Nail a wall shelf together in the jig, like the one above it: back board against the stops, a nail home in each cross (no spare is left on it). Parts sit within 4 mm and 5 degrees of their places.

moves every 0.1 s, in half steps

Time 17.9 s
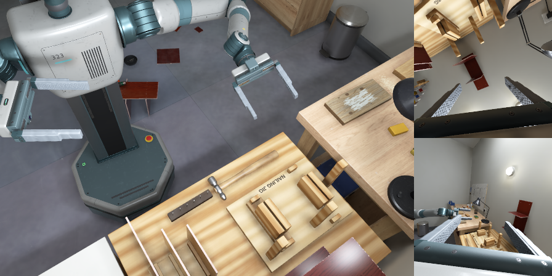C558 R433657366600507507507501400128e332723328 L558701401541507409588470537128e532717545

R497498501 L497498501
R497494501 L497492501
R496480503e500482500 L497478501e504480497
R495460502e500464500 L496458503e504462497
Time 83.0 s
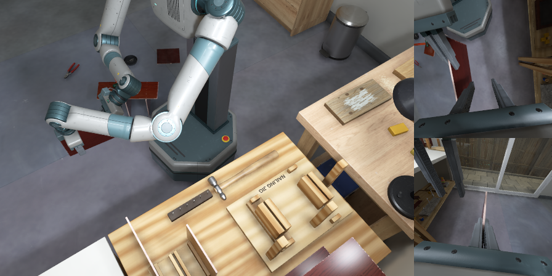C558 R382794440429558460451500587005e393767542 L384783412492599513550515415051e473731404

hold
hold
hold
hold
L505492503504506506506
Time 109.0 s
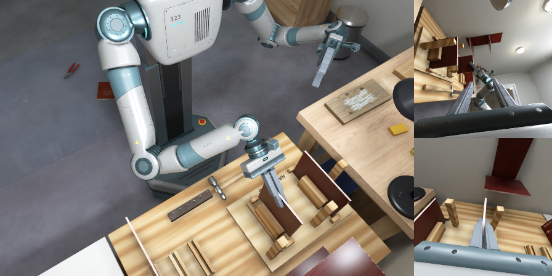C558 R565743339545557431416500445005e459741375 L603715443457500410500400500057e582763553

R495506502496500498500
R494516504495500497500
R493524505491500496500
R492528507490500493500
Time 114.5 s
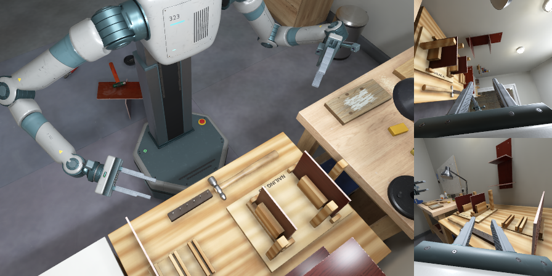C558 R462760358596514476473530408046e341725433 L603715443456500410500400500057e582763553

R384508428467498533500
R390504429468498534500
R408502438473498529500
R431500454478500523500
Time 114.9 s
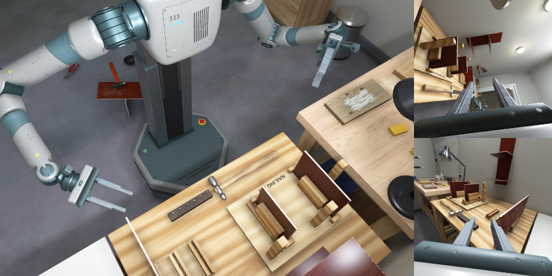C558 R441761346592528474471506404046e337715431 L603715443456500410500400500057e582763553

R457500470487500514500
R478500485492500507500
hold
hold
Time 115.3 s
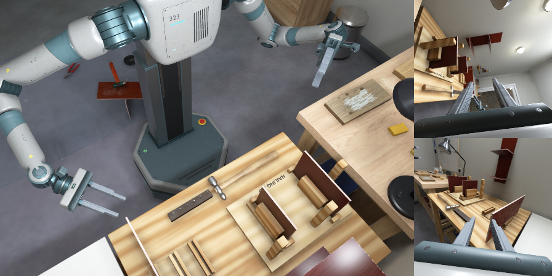C558 R437762343591531473471500404046e336713431 L603715443457500410500400500057e582763553

hold
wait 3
R502498505
hold
R503498504
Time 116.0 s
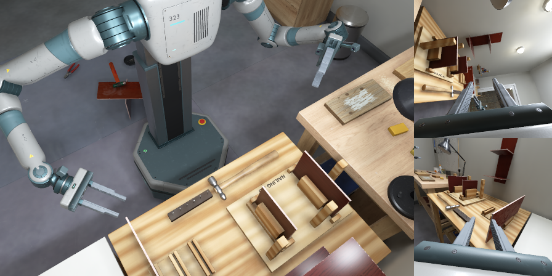C558 R438762343591531472471500404046e336713431 L603715443457500410500400500057e582763553

hold
hold
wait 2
Re504516511
Re513542524
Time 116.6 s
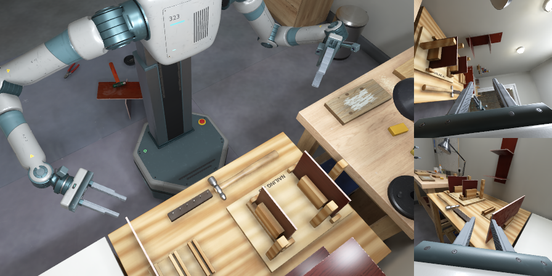C558 R438762343591531473471500404046e336713431 L603715443457500410500400500057e582763553

Re523566535
R500498504e532580540
Re538586541
Re546590538
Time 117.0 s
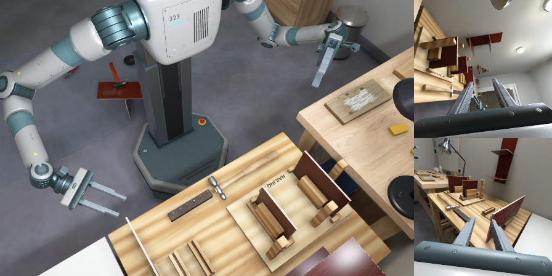C558 R438762343591531473471500404046e341725437 L603715443456500410500400500057e582763553

Re554592535
Re563594530
Re572596526
Re581596521
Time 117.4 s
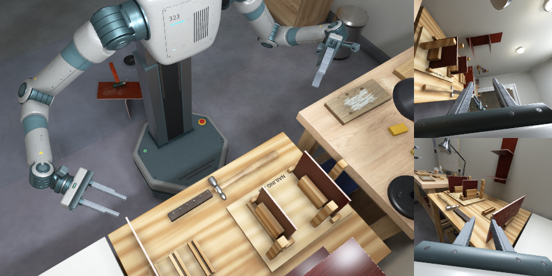C558 R438761343591531472471500404046e350741442 L603715443457500410500400500057e582763553

Re580586514
Re558558508
hold
hold
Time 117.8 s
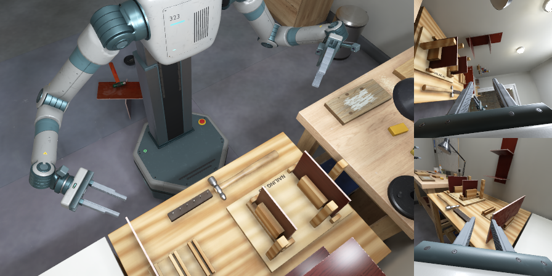C558 R438762343591531472471500404046e361752444 L603715443457500410500400500057e582763553

hold
R500500500500504500500
R502504496499510497500
R504510491496518494500
R508514488495526493500
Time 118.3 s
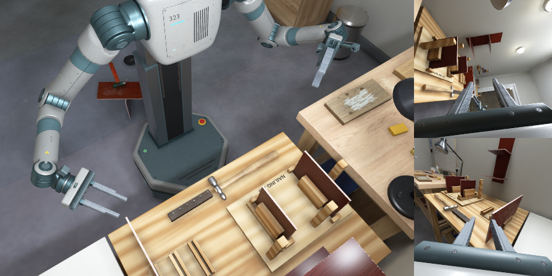C558 R438762342590530468467500406046e363754446 L603715443457500410500400500057e582763553

R510520483493534492500
R511524481492540489500
R512526479490542489500
R510528478491544487500
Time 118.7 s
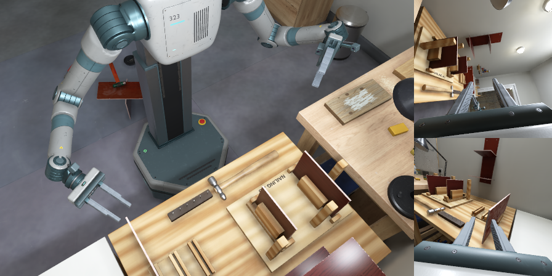C558 R440767339583523449448498415046e372761456 L603715443457500410500400500057e582763553

R510526480490544489500
R508528479491544487500
R509526476490544489500
R515528469489542486500
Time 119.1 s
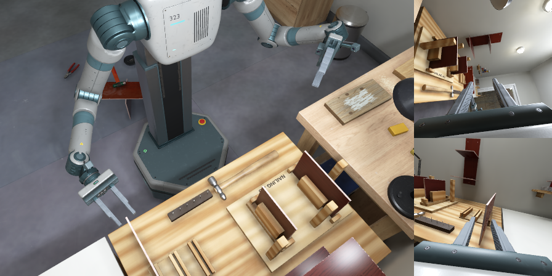C558 R442771335568514428428498431046e388770467 L603715443457500410500400500057e582763553

R527526453488536488500
R538526439486526487500e616542480
R546520427487516489500
R547516425489508490500
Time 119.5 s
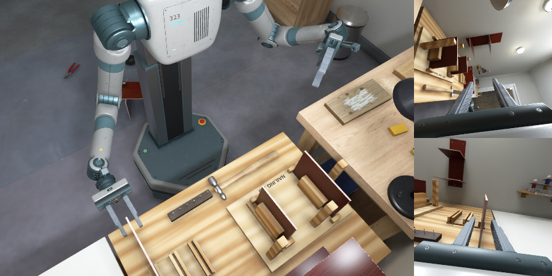C558 R448776326556504417417500444046e407777466 L603716443457500410500400500057e582763553

R542508431
R538504440
R530500452
R524500465
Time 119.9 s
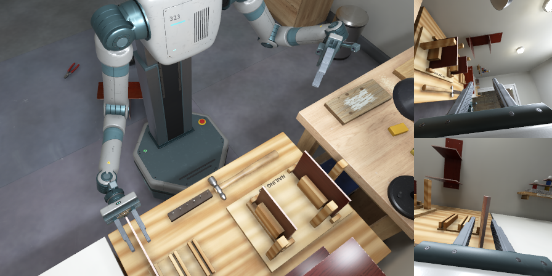C558 R455777315555500416416500445046e414779456 L603715443457500410500400500057e582763553

R512498479
hold
hold
R497500501500500500460
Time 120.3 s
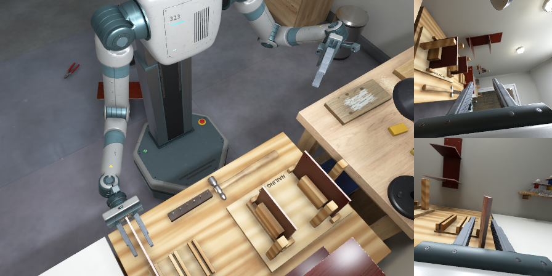C558 R457777312555500416416500445046e414779453 L603715443457500410500400500057e582763553

R497498501500500500460
R497500501500500500475
hold
hold
hold
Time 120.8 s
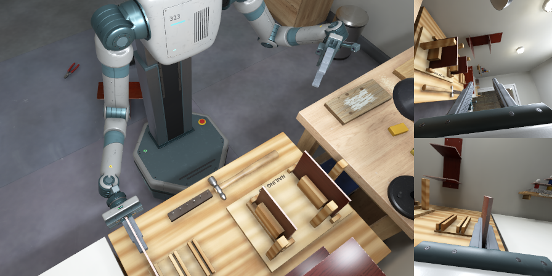C558 R457777312555500416416500445005e414779453 L603715443457500410500400500057e582763553

hold
hold
R496500500
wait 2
R496488500
R495472502
R495440511499500497500e487496505
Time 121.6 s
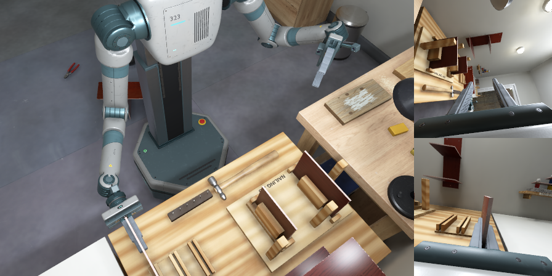C558 R456775312555502417417501445005e413779453 L603716443457500410500400500057e582763553

R497410525498496495500e486496511
R506400556504488487500
R519408585512478479500
R526424593519472474500
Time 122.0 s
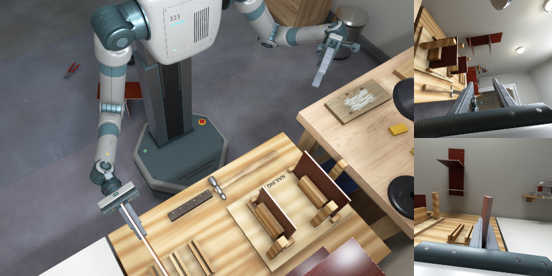C558 R458761321561503421421509439005e409778456 L603715443456500410500400500057e582763553

R528436585523470471500
R525446563527470471500
R522450542529470472500
R519452520532472475500
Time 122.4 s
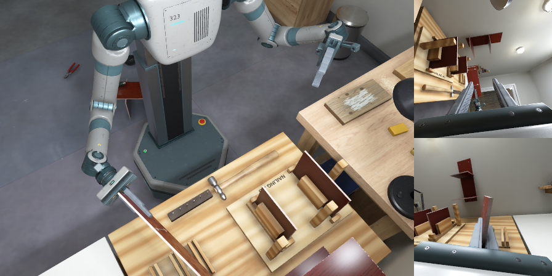C558 R462752332575505434436531430005e401775457 L603715443457500410500400500057e582763553

R519452507533472478500
R516452499533472478500
R515452496533472478500
R513452495535472479500
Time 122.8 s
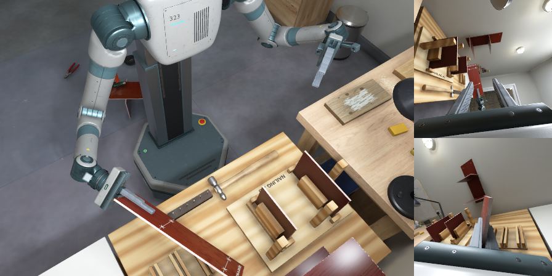C558 R465745331586507449453552429005e392772445 L603715443456500410500400500057e582763553

R512452493534472481500
R512452493534472481500
R514452494534474481500
R518454495534474481500
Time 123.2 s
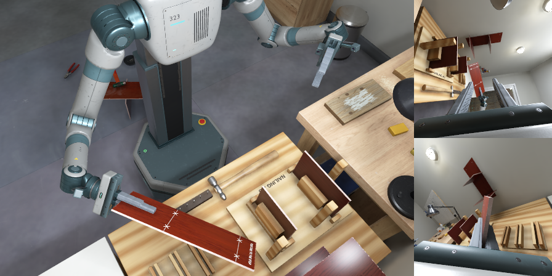C558 R468737330594507466471571435005e386767431 L603715443457500410500400500057e582763553

R524456496534474481500
R535460497533472483500e510478420
R547466498534470485500e519478418
R566474501534468490500e529478412
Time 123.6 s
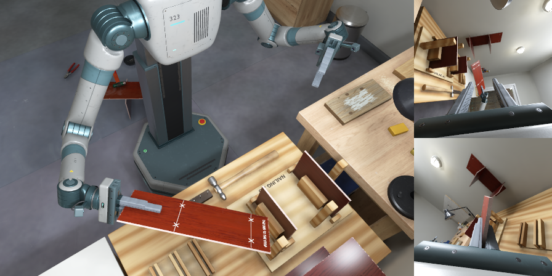C558 R474732329599504484488584448005e386763417 L603715443457500410500400500057e582763553

R584486505534466494500e542478412
R607498507532466498500e557480410
R622506510529466500500e575482409
R632512512528466502500e588482409
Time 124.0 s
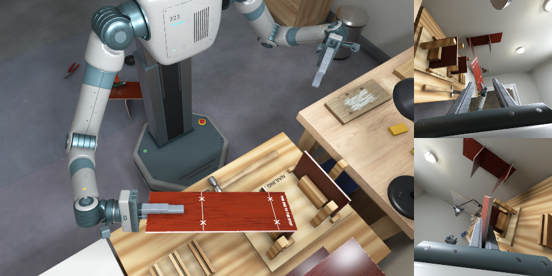C558 R492732330600505506498593463005e394759402 L603715443457500410500400500057e582763553

R634512511528464502500e602480412
R634514511527464504500e612476414
R634514511527464504500e623472419
R634514511527466504500e629466425
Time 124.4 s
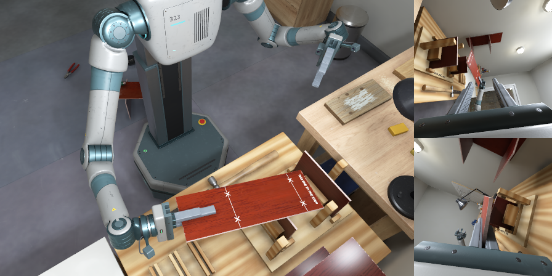C558 R515735331596505529501598479005e411755387 L603715443457500410500400500057e582763553

R633512513527466504500e637460428
R632512512527466504500e644450432
R626514510525466503500e650440437
R607526507521474503500e633442451
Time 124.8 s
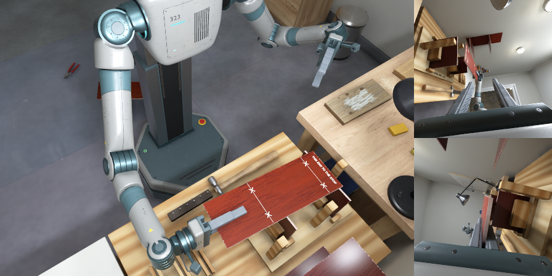C558 R537738333587502549501600494005e435747376 L603715443457500410500400500057e581763553

R583538507514482502500e610452466
R551544505508492502500
R528538502
R509524500
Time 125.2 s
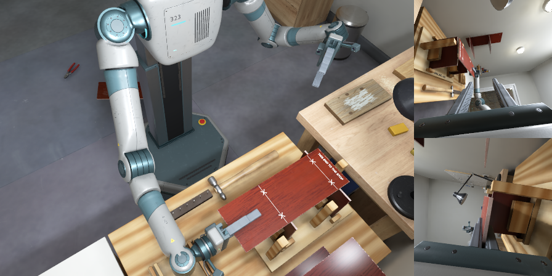C558 R546745333584501554500600499005e448741372 L603715443456500410500400500057e581763554

R502510501
hold
R497498501504500497500
hold
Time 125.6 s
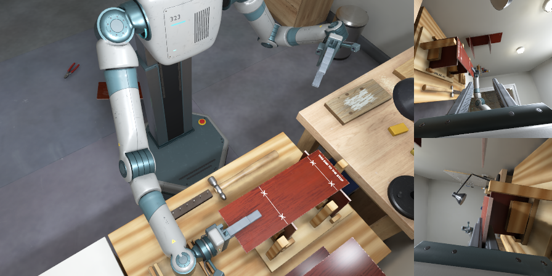C558 R547746333584501554500600499005e449740372 L603715443457500410500400500057e581763554

R497496501504498497500
hold
hold
hold
R507500503
